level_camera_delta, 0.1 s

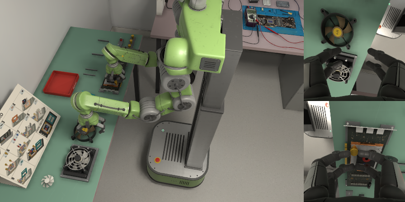R -219 1251 1048, 1 100 7, -100 0 7, 15, tips 18 -15 131, 18 16 131, -18 8 131, -18 -7 132. L -301 1180 659, 0 100 0, 100 0 6, 61, tips 18 38 141, 18 -38 140, -18 -39 140, -18 39 140. Base. Camera 1295, 0 82 58, 100 0 0

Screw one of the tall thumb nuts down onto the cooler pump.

R490501499500442500506t500496500i500504500m500503499r500496500 L500500500500500500501t500500500i500500500m500500500r500500500 B500500500
